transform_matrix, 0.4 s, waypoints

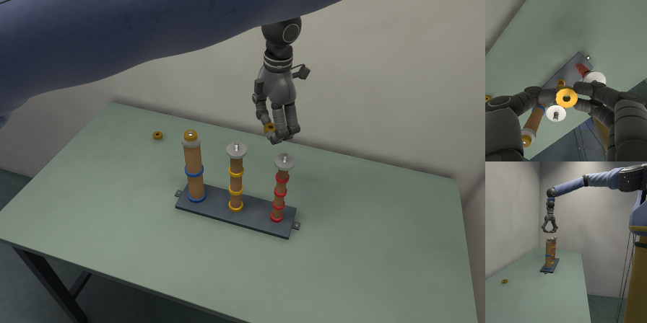R 107 -872 293, -1 0 -100, -96 29 1, 25, tips 0 -26 158, 15 20 160, -15 22 160. Base. Camera -330 -358 859, 51 -49 -71, -68 -74 2
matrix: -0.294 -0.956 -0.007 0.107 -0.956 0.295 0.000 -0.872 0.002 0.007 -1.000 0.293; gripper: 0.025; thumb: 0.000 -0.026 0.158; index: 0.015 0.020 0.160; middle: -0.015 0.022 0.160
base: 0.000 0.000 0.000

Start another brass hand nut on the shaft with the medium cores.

matrix: 0.086 -0.996 -0.002 0.131 -0.996 -0.086 0.003 -0.832 -0.003 0.002 -1.000 0.289; gripper: 0.010; thumb: 0.000 -0.020 0.156; index: 0.015 0.017 0.158; middle: -0.015 0.017 0.158
